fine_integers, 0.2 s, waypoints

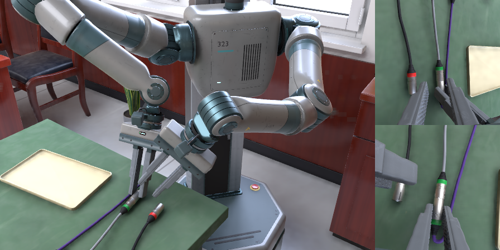R 485 -384 23, 33 -26 -91, -61 -79 0, 18. L 549 -356 88, -26 -54 -80, -44 -68 59, 33. Camera 1249 -421 659, -84 18 -51, 22 98 -1
48469,-38380,2257,27848,-9424,6092,1772,54939,-35601,8758,24156,-6790,-1439,3306

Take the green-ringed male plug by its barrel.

49001,-37695,3446,27845,-9432,6127,0,54877,-35833,8490,23930,-7503,-1157,3306
